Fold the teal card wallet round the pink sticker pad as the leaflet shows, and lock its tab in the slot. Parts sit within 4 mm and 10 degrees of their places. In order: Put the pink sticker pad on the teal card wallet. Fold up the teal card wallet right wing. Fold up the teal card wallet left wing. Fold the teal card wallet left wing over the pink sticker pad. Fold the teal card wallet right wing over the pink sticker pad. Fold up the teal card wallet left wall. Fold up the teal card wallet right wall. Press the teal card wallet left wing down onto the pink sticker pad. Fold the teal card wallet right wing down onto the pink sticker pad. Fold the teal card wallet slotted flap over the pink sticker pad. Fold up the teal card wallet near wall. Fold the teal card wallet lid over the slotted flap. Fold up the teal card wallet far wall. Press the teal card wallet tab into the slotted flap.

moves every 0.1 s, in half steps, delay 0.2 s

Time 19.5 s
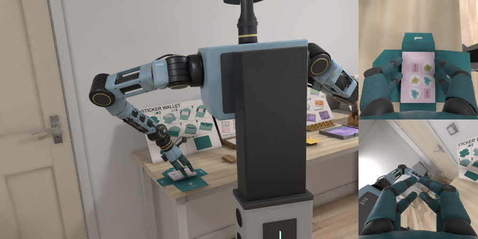C513 R562528587402507482493571570004t519490631i519510631m481510631r481490631e666550544 L498626562546586521542500409060t519538631i519462631m481458631r481542631e434526511

Lm500543488r500457488
hold
hold
Lt500513500i500487500m500532496r500467496
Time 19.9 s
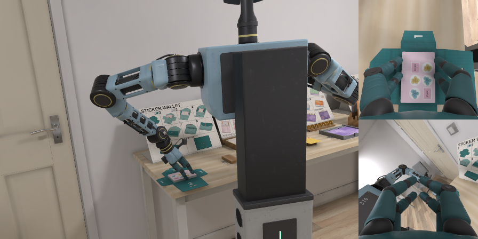C513 R562528587402507482493571570004t519490631i519510631m481510631r481490631e666550544 L498628562546586521542500409060t519538631i519462631m481458631r481542631e434527512

Lm500530497r500469497
Lm500529497r500471497
Lm500527497r500472497
Lm500526498r500474498
Lm500524498r500476498
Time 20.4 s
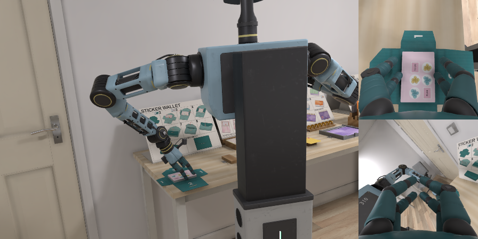C513 R562528587402507482492571570004t519490631i519510631m481510631r481490631e666550544 L498628562546587521542500409083t519550631i519451631m481458632r481542632e434527512

Lm500522498r500478498
Lm500521498r500480498
Lm500519499r500481499
Lm500517499r500483499
Lm500515499r500485499
Lm500513499r500487499
Lm500512499r500488499
Lm500510499r500490499
Lm500508500r500492499
Lm500506500r500493500
Lm500504500r500494500
Lm500503500r500496500
Lm500501500r500497500
Lm500500499r500499500
Lm500498500r500501500
Lm500498500r500502500
Lm500497500r500503499
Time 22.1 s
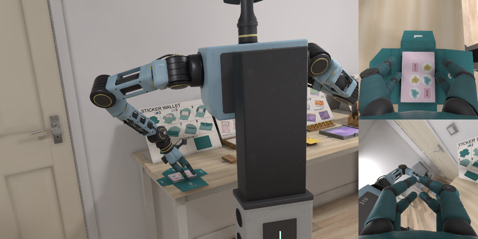C513 R562528587402507482492571570004t519490631i519510631m481510631r481490631e666550544 L498628562546587521542500409086t519551631i519449631m481456632r481544632e434527512

Lm500495499r500505499
L502498498m500495499r500506499
L502490498
L502478498m500497500
L502460500
